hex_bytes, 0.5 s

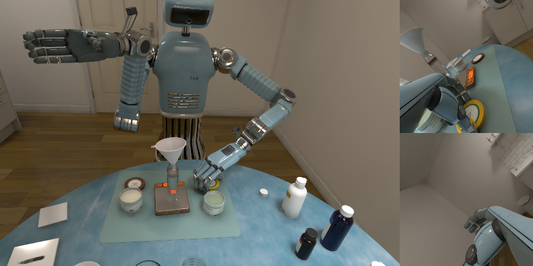R -292 103 537, 26 -4 -96, -97 -2 -26, 108, tips 16 23 126, 25 155 127, 7 155 127, -11 156 122, -28 156 103. L 76 553 622, -2 100 -1, 86 2 51, 69, tips 16 -45 128, 25 -131 127, 6 -131 128, -11 -127 122, -28 -130 106. Camera 572, 4 50 86, 100 -7 0

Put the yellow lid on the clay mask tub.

7FD7FC7FB8028008000008008008008008008008008008008008008008008008007417AF572A1B7CE6F18168017F17F980281E7F98008187F380181B80080080E7FF
